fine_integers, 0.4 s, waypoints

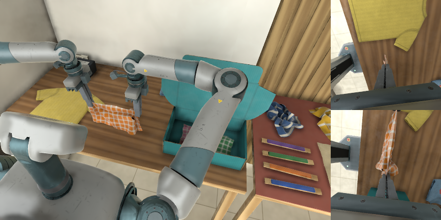R 510 -33 146, 0 0 -100, 100 0 0, 3. L 510 193 147, 0 -17 -98, 100 0 0, 2. Base. Camera -126 -287 840, 70 15 -70, 24 -97 3
51009,-3348,14633,-22225,-22186,-27,302,51015,19343,14702,21249,21349,-1839,218,0,0,0

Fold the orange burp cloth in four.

51016,-3346,14614,-22235,-22183,1,529,51030,19376,14685,21247,21358,-1852,0,0,13,0
